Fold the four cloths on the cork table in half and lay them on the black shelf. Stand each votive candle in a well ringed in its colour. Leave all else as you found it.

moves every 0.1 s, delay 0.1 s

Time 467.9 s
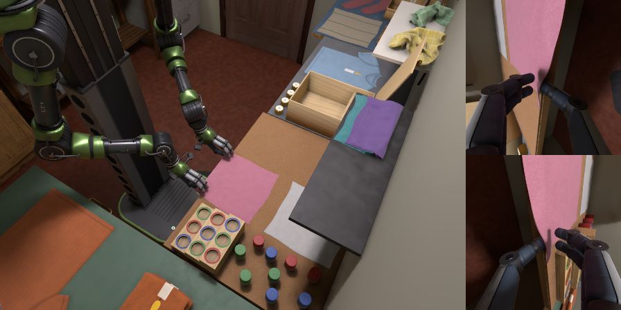C554 R467770410571556457548417471009t500499645i512525647m488525647e359695414 L492770451572556458452583528007t500502646i512479647m488477647e434694548

Ri500494500m500494500 Li500505500m500505500
Ri500494500m500494500 Li500505500m500505500
Ri500494500m500494500 Li500505500m500505500
Ri500494500m500494500 Li500505500m500505500
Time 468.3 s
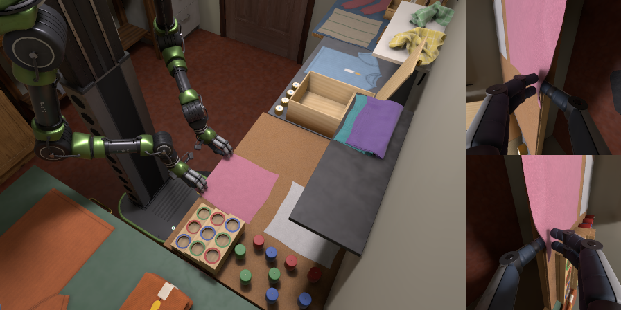C554 R467770410571556457548417471002t500499645i512519647m488519647e359695414 L492770451572556458452583528001t500502646i512484647m488483647e434694548

Ri500494500m500494500 Li500506500m500505500
Ri500494500m500494500 Li500506500m500506500
Ri500493500m500493500 Li500507499m500506499
Ri500493499m500493499 Li500508499m500507499
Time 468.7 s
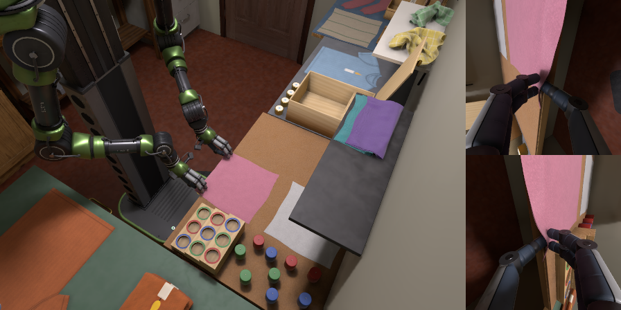C554 R467770410571556457548417471000t500498646i512514648m488514647e359695414 L492770451572555458452583528000t500504646i512487648m488486647e434694548

Ri500492499m500492499 Li500509499m500507499
Rt500502499i500491499m500491499 Li500504498m500507499
Ri500496498 Lm500508499
Rt500507497i500493497m500493497 Lt500489495i500511496m500508497
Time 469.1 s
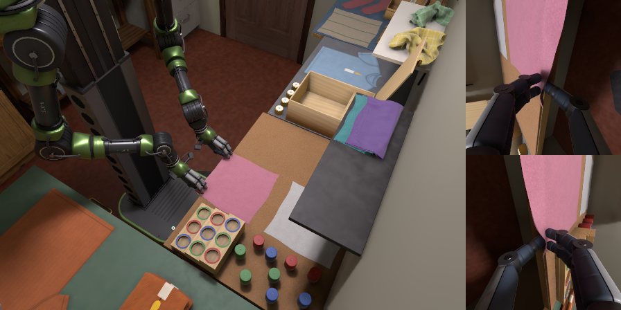C554 R467770410571556457548417471000t500495647i512511649m488510649e359695414 L492769451572555457452583528000t500506647i512488649m488490648e434694548

Rt500517491i500485493m500486493 Lt500480489i500519493m500515493
Rt500525485i500478490m500479489 Lt500472482i500526488m500521488
R501502501t500528482i500475487m500476487 L502503501t500472482m500522488
Rt500524485i500477489m500478489 Lm500521489
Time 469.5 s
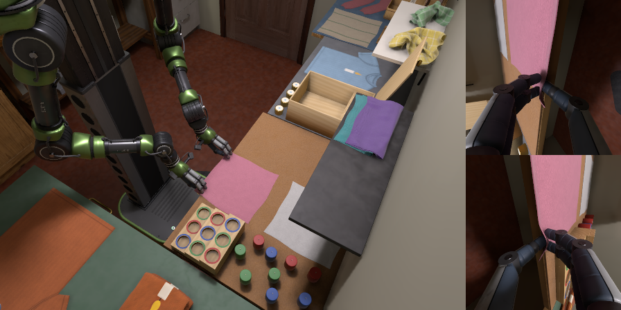C554 R467770410571556457548417471000t500498646i512509648m488509648e359695414 L492769451572555457453583528000t500504646i512489648m488491647e434694548

Rt500524485 Lt500476485i500524489m500518491
R501498501500500500500t500525484i500477488m500477488 L502501502t500480489i500521491m500515493
R502494501 L503496501t500484492i500517493m500512495
R503487500500500499500 L504489500500500500500t500487493i500515494m500510496
R505482500499500498500 L505483499t500486493i500515494
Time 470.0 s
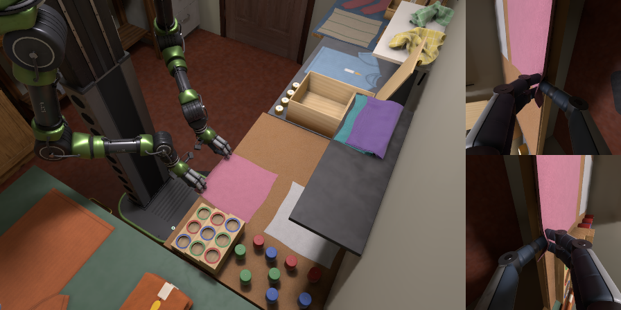C554 R467769410571556457548417471000t500498645i512509647m488508647e359695414 L492769451572555457453583528000t500503646i512489648m488491647e434694548

R506476499m500478489 L507477498499500499500m500511495
R508472498498500498500 L509472497499500498500t500485492i500515494m500512495
R511467496498500497500 L512467495499500498500t500484491i500516493
R515463493498500497500 L515464494498500497500t500483491m500513494
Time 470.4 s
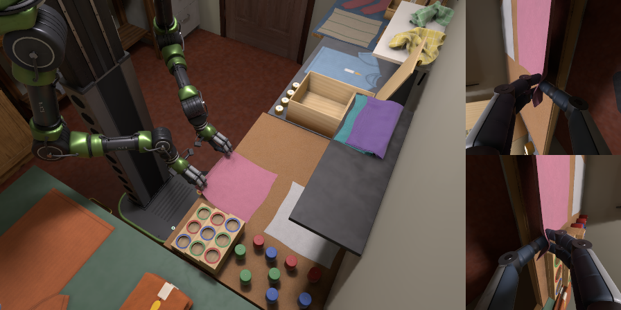C554 R469761410572554457546416472000t500498645i512509647m488508647e358695414 L493761450572554457454584528000t500503646i512490648m488491647e433693550

R519459490498500497500 L520460491498500497500t500482490i500517492
R524456487498500497500 L525457488498500496500m500514493
R527455485497500497500 L529455485498500496500t500481489i500518492m500515493
R530454484497500496500 L531454484498500496500t500480489
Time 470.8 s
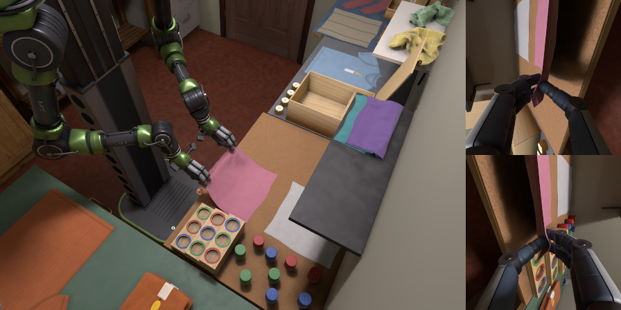C554 R474748407574551456543414474000t500498645i512509647m488508647e358695416 L498748447574551456456586526000t500503646i512490648m488491647e432694548

R530454483497500496500 L532454483498500496500t500480488i500519491m500516493
R530454483497500496500 L531454484497500496500t500479487i500520490m500517492
R530455483497500496500 L531454484497500496500t500478487
R530455483497500495500 L531455484497500495500t500478486i500521490m500518491
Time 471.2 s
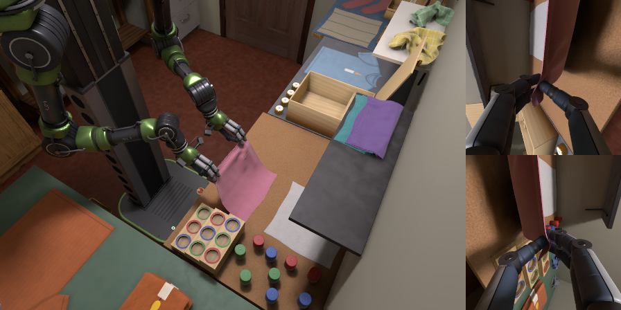C554 R483733401576546455539411476000t500498645i512508647m488508647e364697419 L507733441576546454460589524000t500503646i512491648m488491647e432696541

R531455483497500494500 L532456484497500495500t500477486
R531455483496500494500 L533456483497499494500t500476485i500522489m500519491
R531456482496501495500i500478489 L533456483497499494500i500523489
R531456482496501495500 L533456483497500494500t500475484i500523488m500520490
